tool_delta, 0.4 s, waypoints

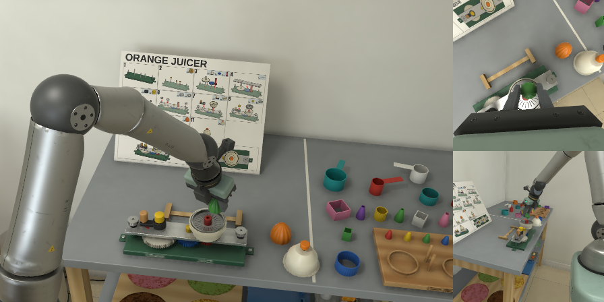R 21 845 938, 19 93 31, 86 0 -51, 34. Base. Camera 990, 3 59 81, 100 -5 0

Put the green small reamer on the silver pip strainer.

R480490502500499499495
